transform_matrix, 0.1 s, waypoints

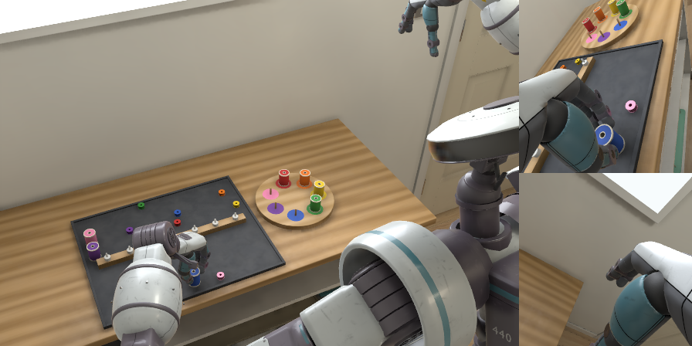R 695 -401 531, 0 0 -100, 99 -14 0, 119, tips 21 -14 152, 30 130 154, 6 130 155. L 624 335 55, 0 1 -100, -59 80 1, 23, tips 22 -37 152, 33 -81 154, 8 -81 154. Camera -356 694 1272, 66 -38 -64, -49 -87 1
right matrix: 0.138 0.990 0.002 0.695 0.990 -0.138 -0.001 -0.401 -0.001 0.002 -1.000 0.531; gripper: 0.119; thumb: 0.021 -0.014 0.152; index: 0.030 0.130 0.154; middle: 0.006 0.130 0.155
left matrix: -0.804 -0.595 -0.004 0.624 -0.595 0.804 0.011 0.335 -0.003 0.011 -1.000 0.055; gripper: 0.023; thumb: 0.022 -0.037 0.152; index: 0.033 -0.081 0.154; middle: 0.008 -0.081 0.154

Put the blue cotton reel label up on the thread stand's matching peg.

right matrix: 0.148 0.989 0.002 0.695 0.989 -0.148 -0.001 -0.400 0.000 0.002 -1.000 0.531
left matrix: -0.805 -0.594 0.000 0.627 -0.594 0.805 0.010 0.328 -0.006 0.008 -1.000 0.090; gripper: 0.009; thumb: 0.024 -0.059 0.145; index: 0.032 -0.068 0.151; middle: 0.009 -0.069 0.150
